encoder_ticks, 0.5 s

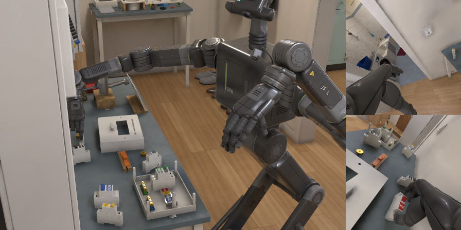R joints 70 55 -75 49 120 -74 -86, 523 -436 72, 0 0 -100, 34 94 0, 39, tips 15 10 124, 15 83 125, 6 44 74, -10 40 66, -22 39 59. L joints 96 74 -46 97 83 -104 19, 410 444 447, 0 0 -100, -100 0 0, 96, tips 15 12 123, 21 -106 124, 4 -106 125, -13 -107 122, -28 -104 102. Torso joints 315. Base. Camera 1054 1177 991, -46 -77 -45, -86 51 1
2842,2674,1194,2601,3415,1206,1069,39,15,10,124,15,83,125,6,44,74,-10,40,66,-22,39,59,3138,2896,1528,3155,2996,870,2263,96,15,12,123,21,-106,124,4,-106,125,-13,-107,122,-28,-104,102,315,0,0,2048

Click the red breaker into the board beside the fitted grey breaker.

2836,2670,1196,2593,3415,1208,1061,32,14,15,124,15,78,125,6,44,74,-10,40,66,-21,40,59,3138,2896,1528,3155,2996,870,2263,96,15,12,123,21,-106,124,4,-106,125,-13,-107,122,-28,-104,102,315,0,0,2048
